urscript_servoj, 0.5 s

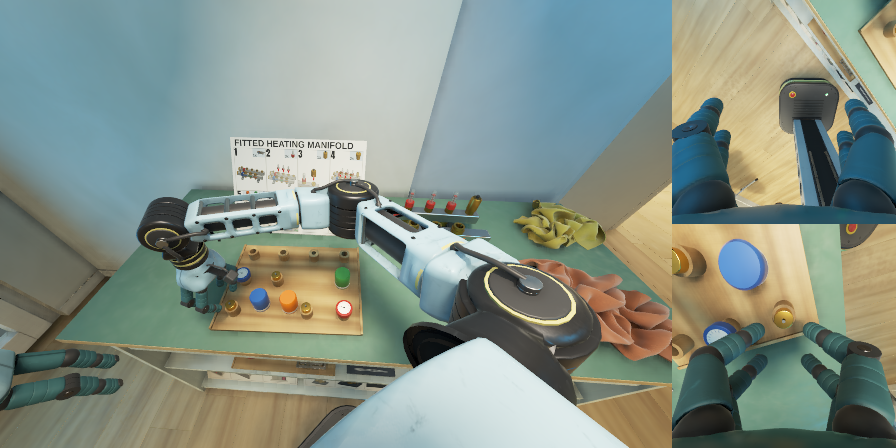R joints 78 17 -80 85 -102 95 127, 485 -23 81, 0 0 -100, -49 87 0, 35, tips 18 -26 131, 19 26 131, -19 26 131, -19 -26 131. L joints 81 54 -61 126 -82 111 -18, 368 185 207, 0 0 -100, 0 -100 0, 112, tips 19 66 131, 19 -66 131, -19 -66 131, -19 66 131. Torso joints 605. Base. Head -41 44. Camera 116 -53 550, 54 -48 -69, -66 -75 0
servoj([1.3644, 0.2997, -1.4043, 1.4830, -1.7798, 1.6545, 2.2169]) # right
rq_move(174) # right
set_thumb([0.018, -0.026, 0.131]) # right
set_index([0.019, 0.026, 0.131]) # right
set_middle([-0.019, 0.026, 0.131]) # right
set_ring([-0.019, -0.026, 0.131]) # right
servoj([1.4077, 0.9460, -1.0603, 2.1958, -1.4236, 1.9314, -0.3183]) # left
rq_move(0) # left
set_thumb([0.019, 0.066, 0.131]) # left
set_index([0.019, -0.066, 0.131]) # left
set_middle([-0.019, -0.066, 0.131]) # left
set_ring([-0.019, 0.066, 0.131]) # left
set_torso([0.605])
set_base([0.000, 0.000, 0.0000])
set_head([-0.7203, 0.7619])

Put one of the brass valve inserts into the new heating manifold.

servoj([1.3157, 0.2982, -1.4398, 1.4640, -1.8217, 1.5959, 2.2052]) # right
rq_move(204) # right
set_thumb([0.018, -0.018, 0.131]) # right
set_index([0.019, 0.019, 0.130]) # right
set_middle([-0.019, 0.019, 0.130]) # right
set_ring([-0.019, -0.019, 0.130]) # right
set_base([0.000, 0.000, -0.0002])
